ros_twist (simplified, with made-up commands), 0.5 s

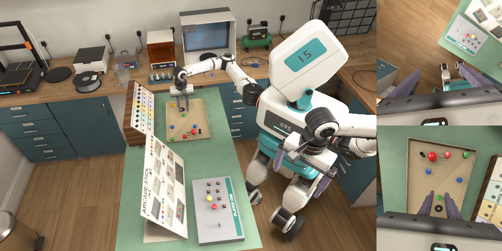R 200 -599 916, 1 1 -100, 78 -63 0, 35. L 404 176 1224, 0 0 -100, 0 -100 0, 128. Base. Camera 924 288 1951, -45 -53 -72, -71 70 -7

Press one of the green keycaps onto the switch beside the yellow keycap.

right_twist: {linear: {x: -0.043, y: -0.065, z: -0.076}, angular: {x: -0.01, y: 0.00, z: 0.00}}
right_gripper: {position: 0.035}
left_twist: {linear: {x: 0.000, y: 0.000, z: 0.000}, angular: {x: 0.00, y: 0.00, z: 0.00}}
left_gripper: {position: 0.128}
cmd_vel: {linear: {x: 0.000, y: 0.000}, angular: {z: 0.000}}
